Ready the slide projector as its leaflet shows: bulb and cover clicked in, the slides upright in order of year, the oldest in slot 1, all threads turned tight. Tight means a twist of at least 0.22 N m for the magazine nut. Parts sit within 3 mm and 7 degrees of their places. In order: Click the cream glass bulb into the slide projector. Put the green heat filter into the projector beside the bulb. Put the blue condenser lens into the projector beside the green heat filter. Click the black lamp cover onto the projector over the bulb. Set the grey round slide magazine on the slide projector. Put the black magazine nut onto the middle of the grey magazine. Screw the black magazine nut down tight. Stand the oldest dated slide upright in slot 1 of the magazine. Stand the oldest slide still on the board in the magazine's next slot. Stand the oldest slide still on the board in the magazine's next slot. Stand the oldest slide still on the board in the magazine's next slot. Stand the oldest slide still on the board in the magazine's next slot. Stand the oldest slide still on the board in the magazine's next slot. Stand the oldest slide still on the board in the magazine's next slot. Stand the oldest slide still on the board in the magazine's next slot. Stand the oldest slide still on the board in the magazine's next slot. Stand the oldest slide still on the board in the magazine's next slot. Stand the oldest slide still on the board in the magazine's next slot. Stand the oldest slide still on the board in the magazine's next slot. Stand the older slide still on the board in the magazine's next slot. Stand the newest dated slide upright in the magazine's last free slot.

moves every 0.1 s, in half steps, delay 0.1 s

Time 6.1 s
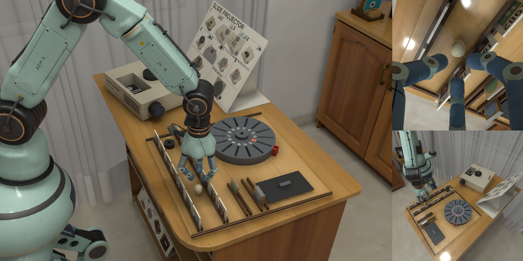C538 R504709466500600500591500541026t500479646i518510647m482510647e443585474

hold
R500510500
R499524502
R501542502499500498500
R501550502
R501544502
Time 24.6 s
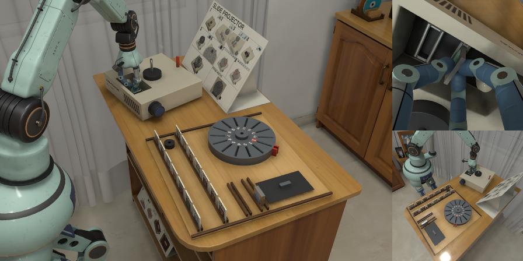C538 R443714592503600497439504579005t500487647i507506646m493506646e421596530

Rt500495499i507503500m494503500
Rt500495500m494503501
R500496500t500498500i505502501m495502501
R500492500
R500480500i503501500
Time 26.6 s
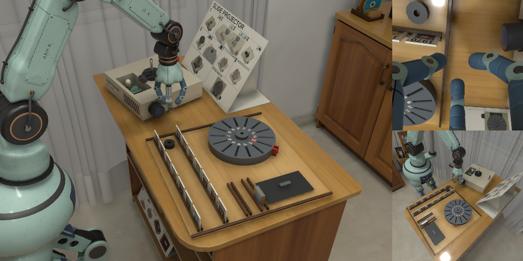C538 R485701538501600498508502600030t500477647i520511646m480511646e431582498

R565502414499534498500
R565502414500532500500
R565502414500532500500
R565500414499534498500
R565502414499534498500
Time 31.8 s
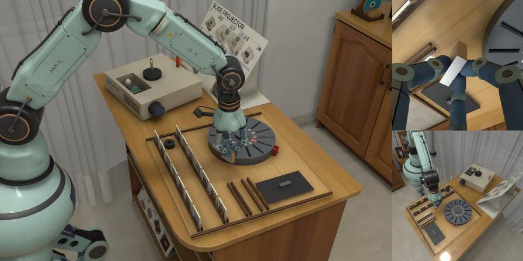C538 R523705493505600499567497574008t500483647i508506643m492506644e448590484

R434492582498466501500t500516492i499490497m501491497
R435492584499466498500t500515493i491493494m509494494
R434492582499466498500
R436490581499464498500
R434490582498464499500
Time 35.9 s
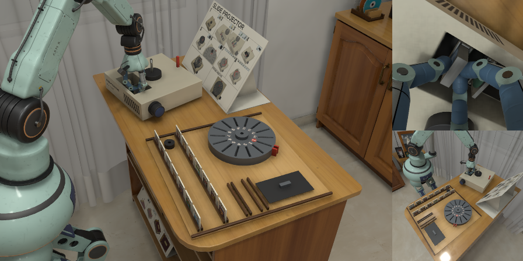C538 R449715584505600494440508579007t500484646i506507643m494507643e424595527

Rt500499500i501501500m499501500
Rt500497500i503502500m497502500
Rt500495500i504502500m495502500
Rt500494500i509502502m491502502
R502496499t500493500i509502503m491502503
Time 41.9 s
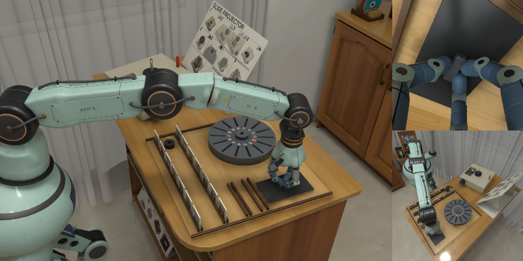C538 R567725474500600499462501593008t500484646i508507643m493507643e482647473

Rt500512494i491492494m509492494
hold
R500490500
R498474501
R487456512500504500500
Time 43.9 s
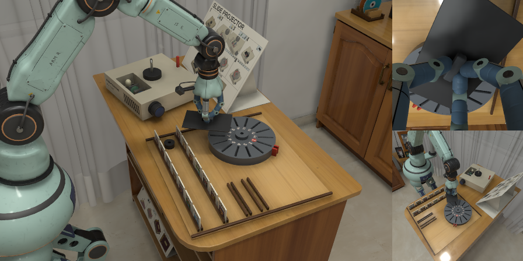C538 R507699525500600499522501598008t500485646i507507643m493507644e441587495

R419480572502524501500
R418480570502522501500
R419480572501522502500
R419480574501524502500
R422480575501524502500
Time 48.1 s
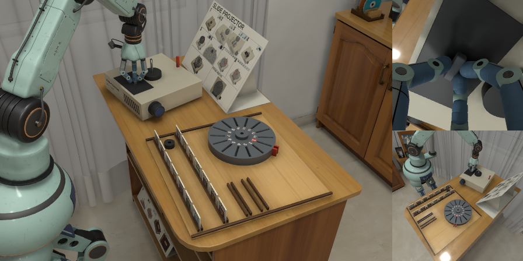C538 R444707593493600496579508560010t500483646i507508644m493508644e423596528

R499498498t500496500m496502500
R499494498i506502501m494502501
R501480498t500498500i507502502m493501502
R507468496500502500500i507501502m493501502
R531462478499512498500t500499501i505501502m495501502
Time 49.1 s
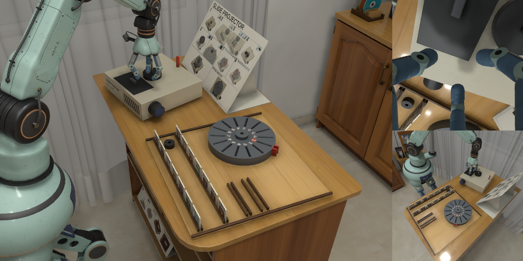C538 R463698580494600497591507541061t500461647i533519647m467519647e429590517

R586506437499530496500i502501500
R586508437499530496500
R586508437499530496500
R586506439499530496500
R588506439499530496500
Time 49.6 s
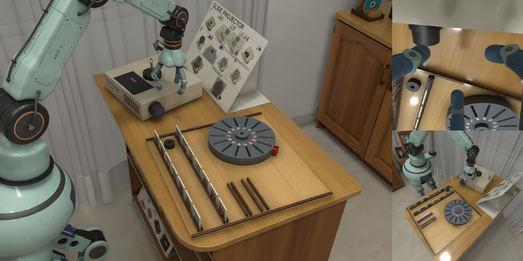C538 R486699563496600498599505513069t500458647i537521646m463521646e438592510

R586508437499528496500
R586508437499530496500
R586506437499530496500
R586506437499530496500
R588506437501530496500
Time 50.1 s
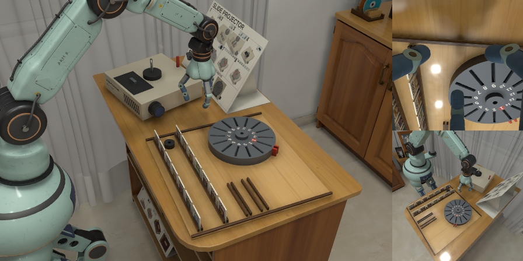C538 R510701546497600498599502485069t500458647i537521646m463521646e449598505

R586510437501530498500
R584512438501530498500
R583516440499528496500
R578522446499526496500
R555526461499520498500
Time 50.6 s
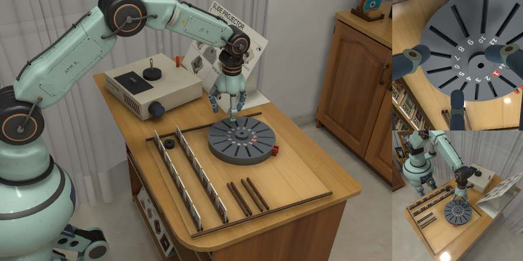C538 R533704530499600499591501459069t500458647i537521646m463521646e461609499

R531526478501510498500
R510516493501504498500
hold
R500500500
hold
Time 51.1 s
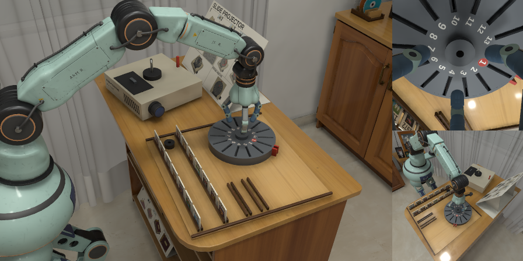C538 R539709526500600500588500452069t500458647i537521646m463521646e464612498

Rt500505500i496498500m504498500
R502508499
R504520501498500501500t500505500i496498500m504498500
R504534501
R502542501t500508498i491494498m509495498
R502536499499500498500t500503499i497498499m503498499
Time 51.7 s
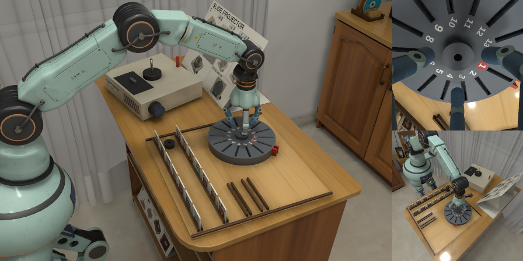C538 R540714526499600499588500452058t500464647i532519646m467519646e466616499

R500528500t500507498i492495498m508496498
R500514500t500508501i494497501m506497501
R501506502t500501500i497499500m502499500
Rt500506498i492495497m508495497
R500502500t500511495i485491493m515491493
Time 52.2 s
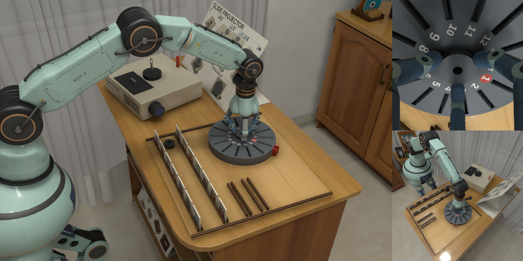C538 R540719526500600499588499452041t500471646i524514646m475514645e467618500

Rt500513496i484491493m516491493
Rt500514496i483491493m517491493
hold
Rt500513495
R500498500i483490492m517490493
R500482500
R495464504500498500500
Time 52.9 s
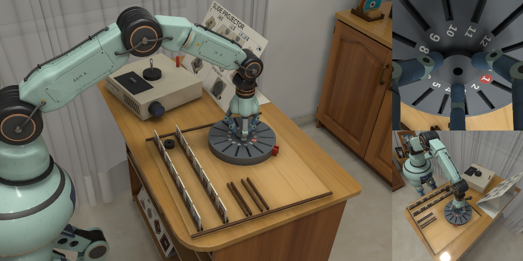C538 R540718526500600499588500452036t500474645i522513645m477513645e466617500

R475444522500490500500
R452432543500482500500
R435434556500476500500
R429446562501472502500
R423454566499472502500
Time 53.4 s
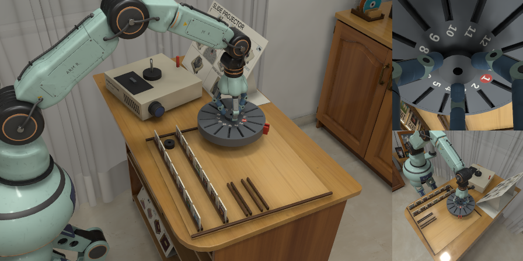C538 R527703537500600499595499468036t500473645i522513645m477513645e456604503

R424458568499472502500
R423458570501470502500
R424460568501470502500
R424460568501470502500
R425460570501470502500
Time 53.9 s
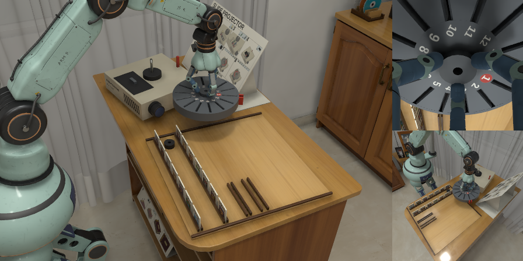C538 R506692556500600499600500496036t500473645i522513645m477513645e443594508

R425460572501470502500i483492493m518490492
R423460572501470502500
R426462574501470502500
R430462575501470502500
R431466578502470501500
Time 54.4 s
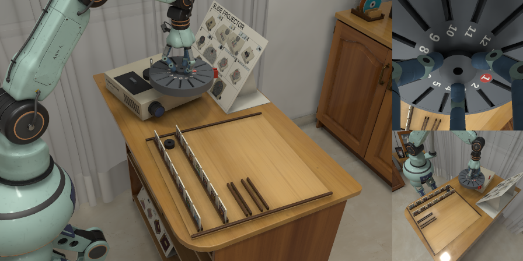C538 R486682575500600498597501524036t500474645i522513645m477513646e433591513

R430472581502470499500
R428476581500468500500
R428482581501468502500
R429492579501470502500
R432500574501472502500
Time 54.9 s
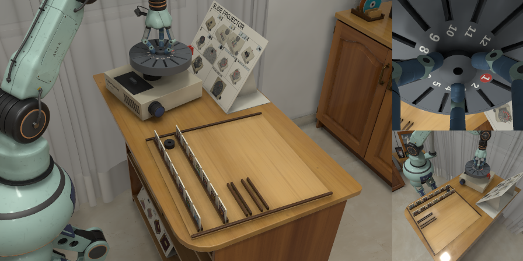C538 R467677597500600499586501551036t500474645i522513645m477513646e427594523

R451512554501480502500
R475520528502488499500
R493514510502494499500
hold
R500498500
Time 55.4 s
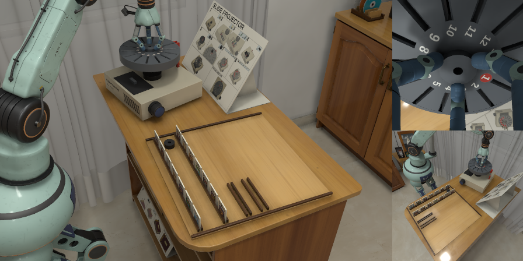C538 R460680605500600499580501560036t500474645i522513645m477513646e425597529

hold
R500500500
R501506498501500496500
R501514498500500492500
R501516498500500494500
R502516499
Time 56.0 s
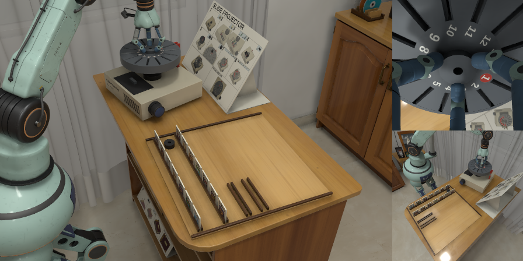C538 R460683605504600499580498560036t500474645i522513645m477513646e424596528

R502508499
R499502498
hold
hold
R500498500
hold
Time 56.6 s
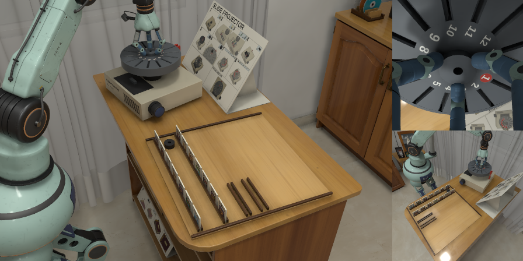C538 R460685605504600500580497560036t500474645i522513645m477513646e424597528

R500504500
R500512500
R500524500t500512495i483491492m518490491
R500534500
R500536500
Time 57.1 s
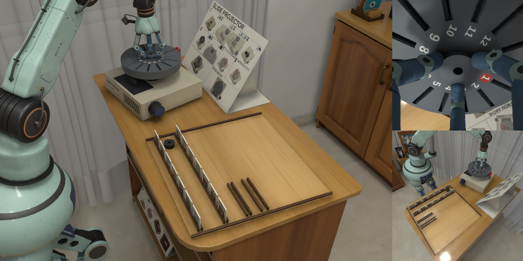C538 R460690605504600499580498560036t500474645i522513645m477513646e425598530

R500532500
R500524500
R500518500
R500512500
hold
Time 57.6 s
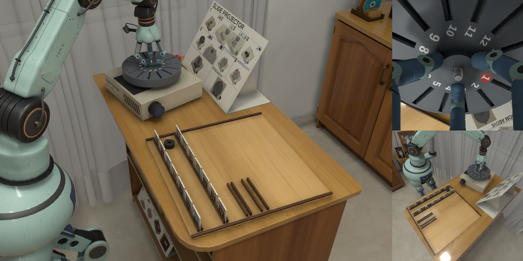C538 R460697605504600499580497560036t500474645i522513645m477513645e426600531

hold
Rt500506498i491496497m510495496
Rt500499500i499500500m500499500
Rt500498500i502501500m498501500
Rt500496500i503502500m497502500
R500498500
R500492500t500499500
R500478500t500499500i502501500m498501500
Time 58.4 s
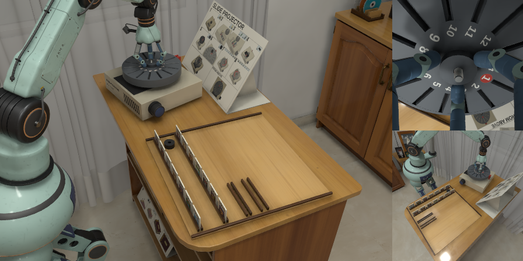C538 R460696605504600499580497560044t500469646i525515646m474515646e426600531

R501466496500498500500t500498501i503501501m498501501
R504452478500494500500
R509448454498488501500t500503501i497498501m503498501
R516468425498480501500
R521498406498476501500t500505500i495497500m504497500
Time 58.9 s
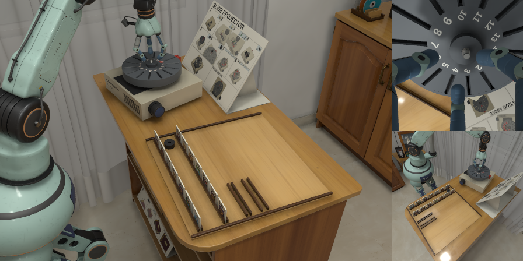C538 R462686598504600500576497565045t500470647i526515647m474516647e424592522

R523516400499474502500t500505500i495497500m505497500
R523524400499474502500t500505500i495497500m505497500
R522526398498474501500t500505500i495497500m505497500
R522526398498472501500t500505500i495497500m505497500
R521528400499474502500t500505500i495497500m505497500
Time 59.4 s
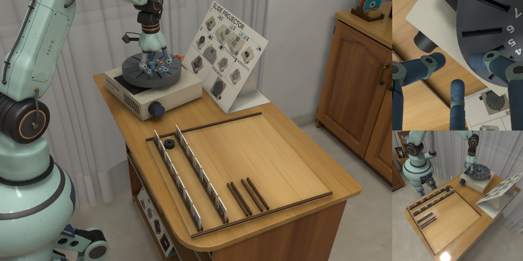C538 R468691571503600500558498582029t500477647i519511647m480511647e425583507

R523528400499474502500t500505500i495497500m505497500
R523528400498474501500t500505500i495497500m505497500
R523528400498472501500t500505500i495497500m505497500
R521528400498474501500t500505500i495497500m505497500
R521530400498474501500t500505500i495497500m505497500
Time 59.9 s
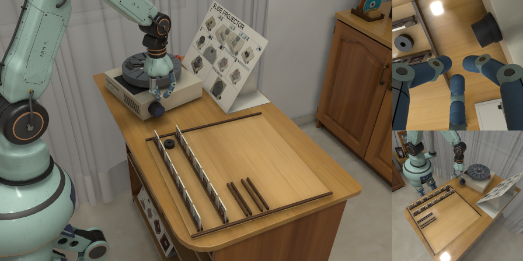C538 R474698543501600501535499594013t500485647i512507647m487507647e425579496

R521536406498474501500t500505500i494497499m505497499
R519540415498478501500t500505500i494497499m506497499
R514538440498484501500t500505500m505497500
R508532469t500505500i497498500
R503518489498496499500t500504498i494497497m505497497
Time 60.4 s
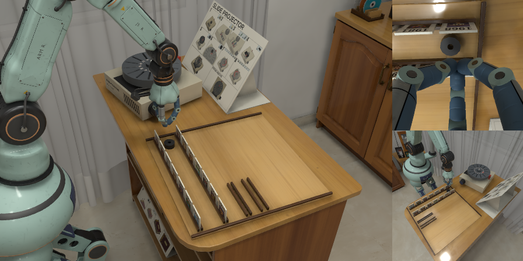C538 R478708522500600501517500599000t500492647i507504648m493504648e430580493

Rt500505497i492496496m507496496
R498500501500500500500t500506497
hold
hold
R502514499t500505498
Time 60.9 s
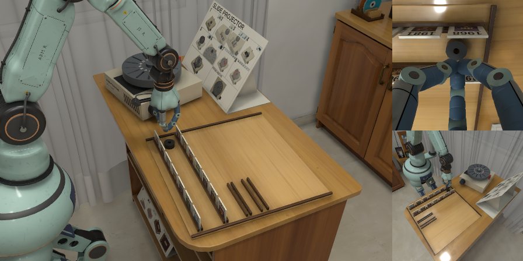C538 R478710522500600500516500599000t500493647i506504648m493504648e430580493

R502532499
R502546499
R502550499i494496496
R500544500
R498536501m506496496
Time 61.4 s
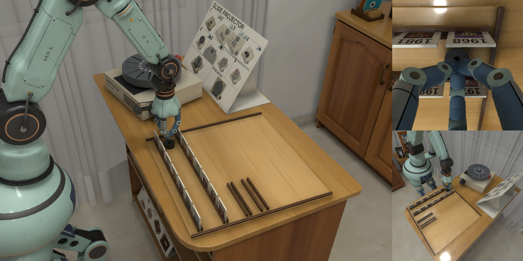C538 R479720521500600500516500599000t500493647i506504647m493504648e437585497

R496520507
R492506517
R488504531t500510494i487492492m513492492
R485504542t500516491i480488486m520488486
R488504537t500518490i477487484m522487484
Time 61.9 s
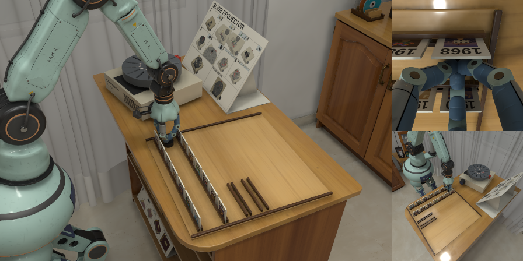C538 R477723526500600500516500599000t500493647i506503647m494503647e438587500

R490502524
R493496512t500516491i479488486m520489486
R499490504500494500500t500515491i481489487m519490487
R504488499500470500500i480488486m520489486
R507492496500444500500i480488485
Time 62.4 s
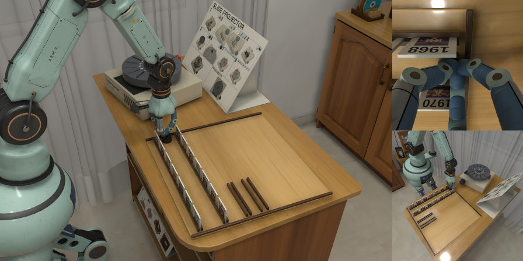C538 R475721531500600500512500599000t500494647i505503647m494503647e436586501

R511496495500432500500t500507494i488493490m512493491
R511498495498436501500t500492498i505503497m495503497
R505500496498460501500t500483500i517510500m484510500
R502500499500486500500t500482501i517510501m483510501
Rm487508502
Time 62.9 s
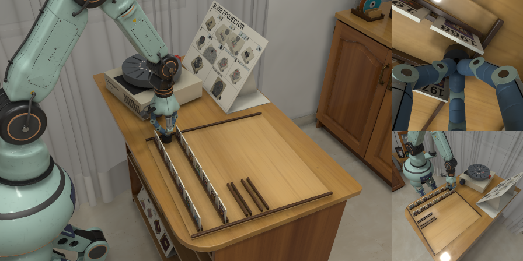C538 R477721529500600499465501593017t500482646i514508646m486508645e437586500

R500500500500500500500
hold
hold
hold
R500510500
R499520498500502500500
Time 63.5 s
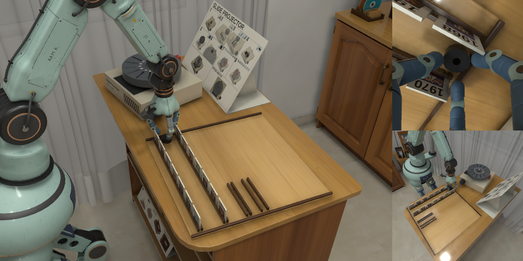C538 R477721529500600500464500593037t500474647i523513647m477513647e437587501

R499524498
R500522500t500505500i496497500m505497500
R500514500
Rt500501500i496498500m505498500
R500504500t500503499i497499499m503499499
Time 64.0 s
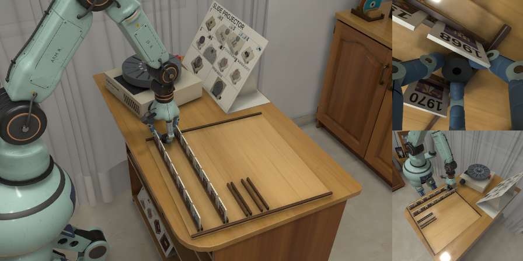C538 R477725529500600500465500594031t500476647i520511647m479511647e440589502

Rt500507497i492496496m509496496
Rt500512495i487494493m513493493
Rm514492493
hold
Ri488494495
R500498500
R500484500m513492494
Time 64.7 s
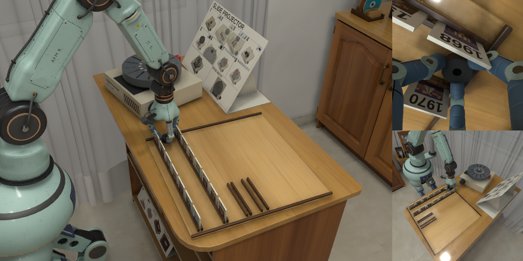C538 R477726529500600499465500594029t500477646i519510646m480511646e440589502

R500466500
R499436502
R498412509500496500500
R491412534500476500500
R485426563501456502500
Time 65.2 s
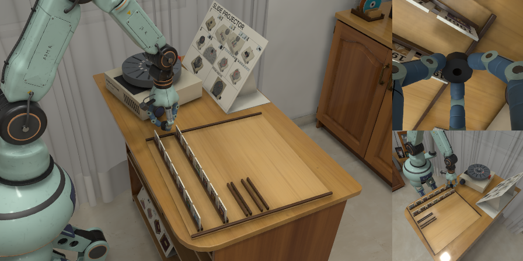C538 R476708532500600500458500591029t500477646i519510646m480511646e430581497

R481442585499442502500
R479454594498434501500
R478462596500432500500
R477466598501430502500
R477466600501428502500
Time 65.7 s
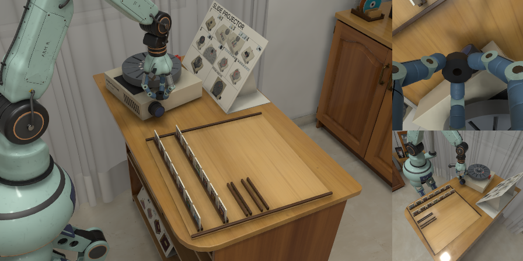C538 R471695557500600499414501551029t500477646i519510646m480511646e426581503

R477468600502430501500
R477468600502432501500
R477468598500430500500
R477468600500428500500
R477470600501430502500
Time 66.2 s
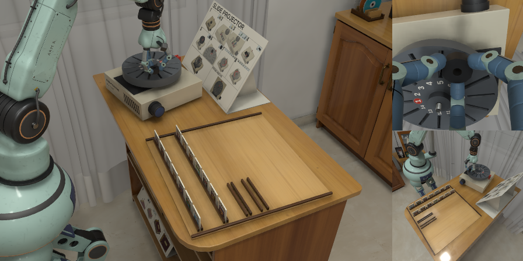C538 R464686584500600499401500486029t500477646i519510646m480511646e425588516

R479476598502432501500
R479484594502434499500m512491493
R484500567502452499500
R489512541500472500500
R496512516501488502500
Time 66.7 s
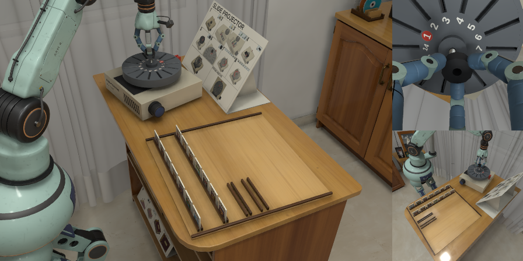C538 R459684605500600499420499441029t500477646i519510646m480511646e425597529

hold
R502500499502500499500
hold
R500500500
R502508499
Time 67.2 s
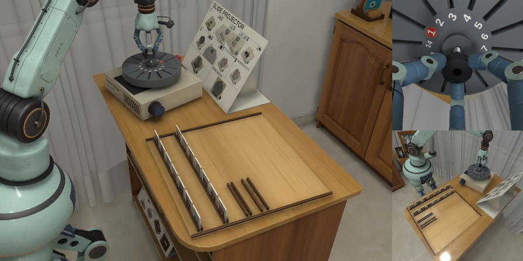C538 R459685605500600499421499439029t500477646i519510646m480511646e425598529

R506518498
R506526498
R504526499
R502524499
R502520499500508500500
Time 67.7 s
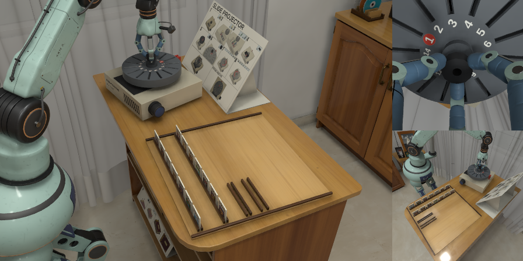C538 R460691605500600499420499439029t500477646i519510646m480511646e426600530

R500512500500546500500
R500504500502588499500
R500502500500608500500
R500502500500612500500i487495494m512490494
R501502502500614500500
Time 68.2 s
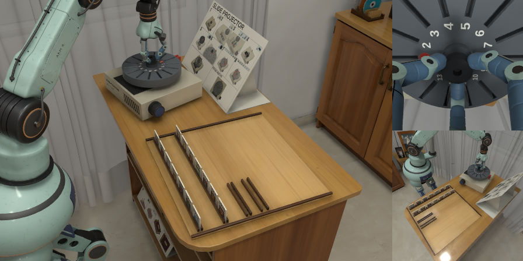C538 R460692605500600500400500509029t500477646i519510646m480511646e426600530

R501502502500614500500
R502502501500610500500
R502502501500610500500
R502502501500612500500
R502502501500612500500
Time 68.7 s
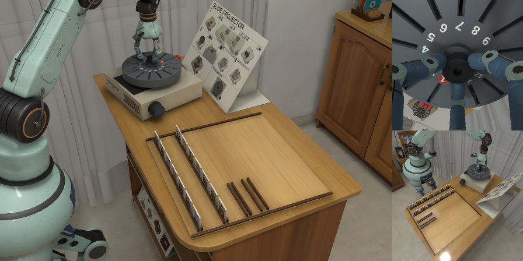C538 R460692605500600499458500591029t500477646i520510646m480511646e426600531

R502502499500612500500
R502502499500614500500
R502502499500614500500
R502502499500612500500
R502502499500610500500
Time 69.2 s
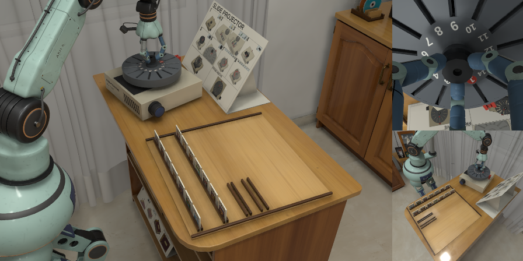C538 R460692605499600499558501582029t500477646i519510646m480511646e427600531

R502500499500610500500i486495494m511489494
R502500499499612498500
R502502499499612498500
R501500498500612500500
R501500498500612500500
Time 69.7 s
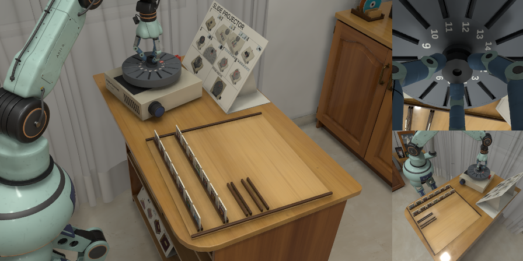C538 R460692605499600499600501492029t500477646i519510646m480511646e427600531

R501500498500612500500
R501500498499612498500
R499500498499612498500
R499500498500612500500
R499500498500610500500
